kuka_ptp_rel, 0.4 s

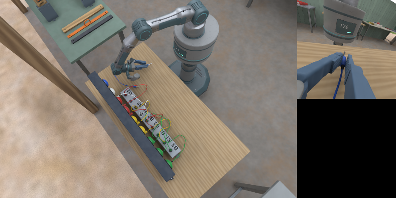R joints 12 75 69 7 104 4, 459 -64 53, -87 31 -38, 33 94 1, 12. Torso joints 232. Base. Camera 836 652 1382, -15 -33 -93, -79 61 -9

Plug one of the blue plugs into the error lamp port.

PTP_REL {A1 3.03, A2 -8.99, A3 0.46, A4 5.07, A5 0.56, A6 8.05}
GRIP(0.0)
